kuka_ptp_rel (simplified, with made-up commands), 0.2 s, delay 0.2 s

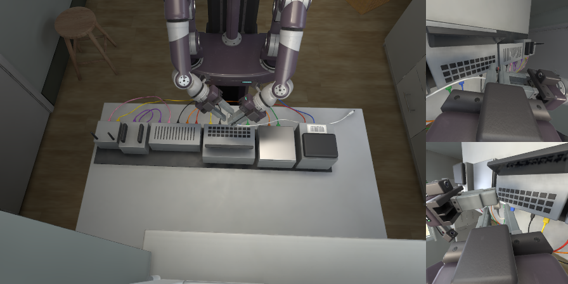R joints -4 -8 28 122 75 46 -65, 371 -12 183, 23 71 -67, 26 -70 -66, 31. L joints -4 -7 34 111 73 46 -59, 404 8 184, 24 -71 -66, -23 -70 67, 8. Torso joints 626. Base. Camera 914 -23 1139, -41 -4 -91, -4 100 -2

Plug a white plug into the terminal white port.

R: PTP_REL {A1 -0.36, A2 0.35, A3 0.32, A4 -0.37, A5 0.56, A6 -0.27, A7 -0.37}
L: GRIP(0.4)
